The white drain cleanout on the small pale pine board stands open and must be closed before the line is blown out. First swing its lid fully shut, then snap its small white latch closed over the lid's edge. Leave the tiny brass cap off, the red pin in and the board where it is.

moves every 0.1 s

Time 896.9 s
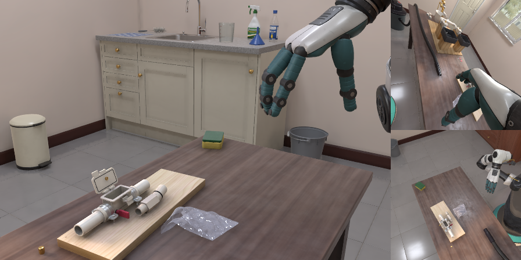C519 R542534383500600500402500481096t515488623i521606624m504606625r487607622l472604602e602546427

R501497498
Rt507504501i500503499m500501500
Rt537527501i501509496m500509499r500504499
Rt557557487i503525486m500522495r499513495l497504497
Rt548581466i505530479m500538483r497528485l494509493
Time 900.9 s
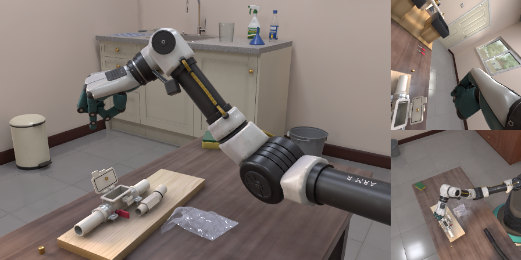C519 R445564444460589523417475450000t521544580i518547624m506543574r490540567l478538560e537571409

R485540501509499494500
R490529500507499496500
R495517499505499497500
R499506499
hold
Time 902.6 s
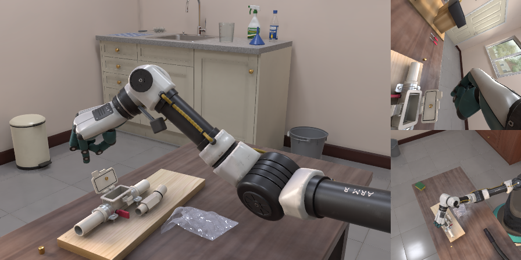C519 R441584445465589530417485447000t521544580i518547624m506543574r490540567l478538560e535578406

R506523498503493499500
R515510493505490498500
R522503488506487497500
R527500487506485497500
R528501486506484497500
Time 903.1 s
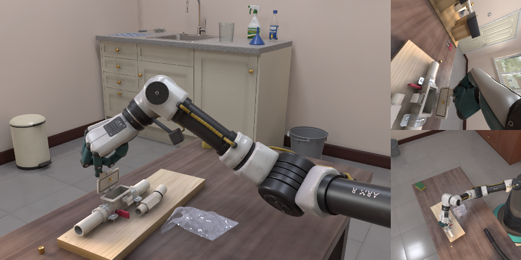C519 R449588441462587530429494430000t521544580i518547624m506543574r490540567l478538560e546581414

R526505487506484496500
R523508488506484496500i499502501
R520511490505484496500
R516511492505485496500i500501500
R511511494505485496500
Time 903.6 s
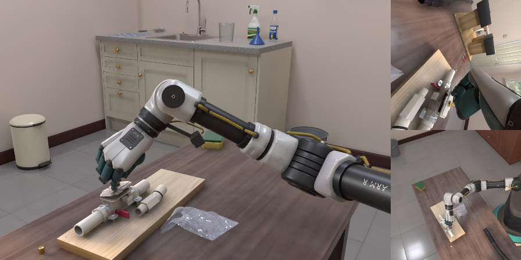C519 R458594436460587529451506413000t521544580i517548624m506543574r490540567l478538560e558576422

R507508496505487497500
R504505498504490498500
R504501498503492498500
R507496498504491498500i499503501
R511492497505487497500
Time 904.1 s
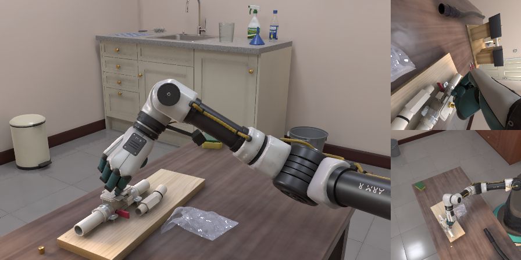C519 R460596435458587528468514406000t521545580i517550625m506543574r490540567l478538560e554578419

R519492496507484496500i500499500
R524498495507483496500
R522505497506486497500
R515508498504490498500
hold
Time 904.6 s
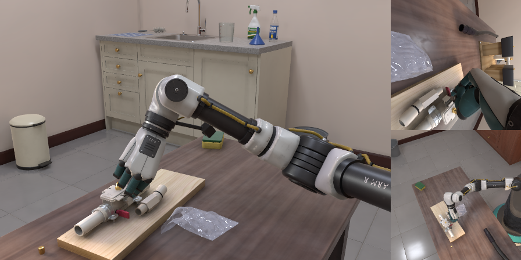C519 R467597434456586526491525404000t521545580i517548625m506543574r490540567l478538560e558574422

R503502498500498499500
R502498499
hold
hold
hold
hold
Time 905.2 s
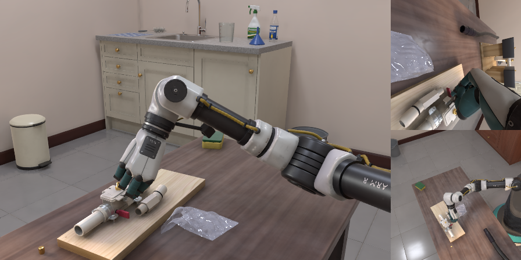C519 R468597434457586525492524403000t521545580i517548625m506543574r490540567l478538560e558575422

R501507499501501500500
R500515500501502500500
R499519501
R497516501
R496513503
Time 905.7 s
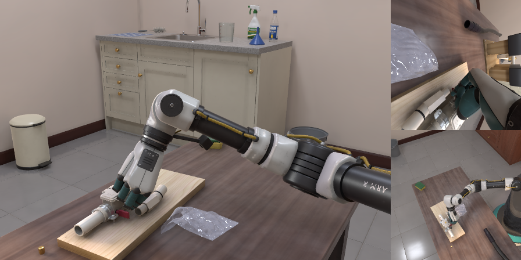C519 R466605434457586527490525404000t521545580i517548625m506543574r490540567l478538560e559577422

R496508504
R498501503
R501496501
R503492500
R504490500
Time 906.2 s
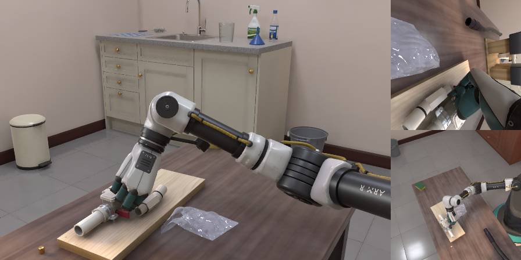C519 R465606436457586527490525404000t521545580i517548625m506543574r490540567l478538560e556579420

R504489500
R503490500
R501491500
R499492500
R500494499i500498499
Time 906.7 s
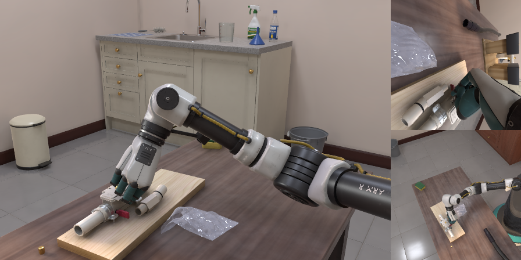C519 R465602436457586527490525404000t521545580i517548625m506543574r490540567l478538560e554579419

R501496499
hold
Ri500501501
Ri500502501
R504497498i500499500
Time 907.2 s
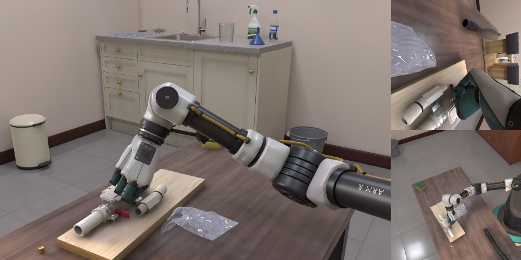C519 R465602436457586527490525404000t521545580i517549625m506543574r490540567l478538560e553579419

R508495495
R511488492500499501500
R512477491
R511466490
R511458489
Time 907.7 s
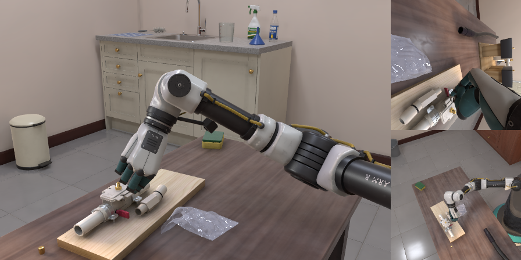C519 R469592433456586527491525404000t521545580i517547624m506543574r490540567l478538560e560573423

R514455486
R519455483
R519463484
R513474489
R505486495
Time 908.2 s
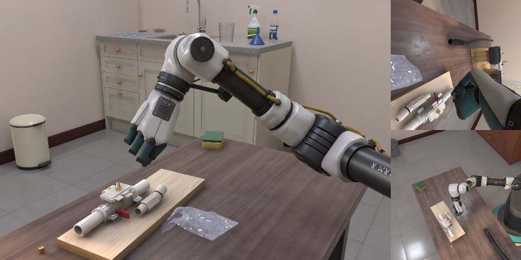C519 R475574426456586527491525404000t521545580i517547624m506543574r490540567l478538560e563565425

R502494498
hold
hold
hold
Ri500501500
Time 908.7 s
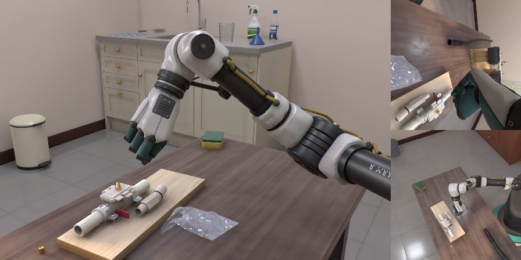C519 R475574426456586526491525404000t521545580i517547624m506543574r490540567l478538560e561566424

Rt500500508i499509503m500500504
Rt498491530i499528505m499503521r499499513l501499505
Rt496467542i500545502m498525542r498507537l500501527
Rt495449532i503542498m498549542r497544552l497525546
Rt497456513i503524497m499556526r497561539l491558537
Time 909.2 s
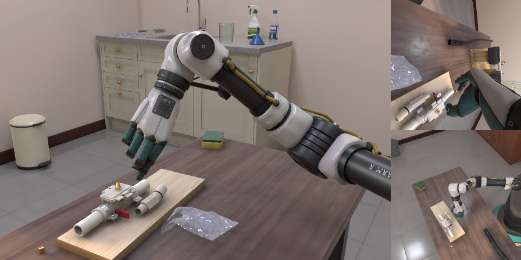C519 R475574426456586526491525404067t516505625i518595627m504579623r487564617l475551601e561566424

Rt499474499i504516496m500533509r498550515l495558514
Rm500518500r501523500l498539495
Rt500496499m500507499r501512498
Rl500506497
hold
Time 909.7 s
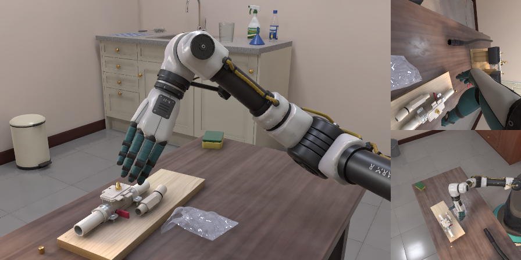C519 R475574426456586526491525404096t515488623i521604625m504606625r487606622l472604603e561566424

hold
hold
hold
hold
hold
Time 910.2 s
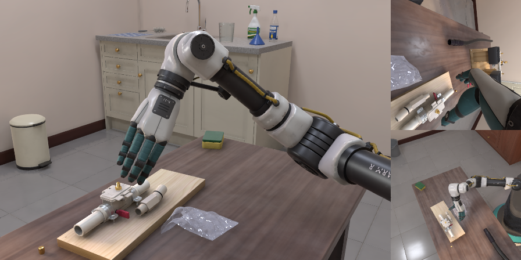C519 R475574426456586526491525404096t515488623i521604625m504606625r487606622l472603603e561566424

hold
hold
hold
hold
hold
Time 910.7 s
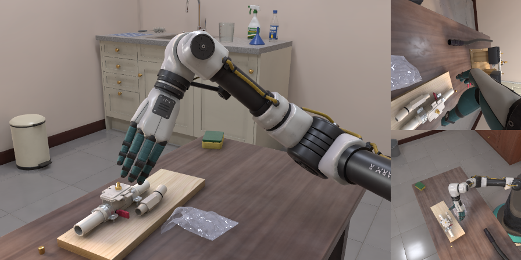C519 R475574426456586526491525404096t515488623i521604625m504606625r487606622l472603603e561566424

done
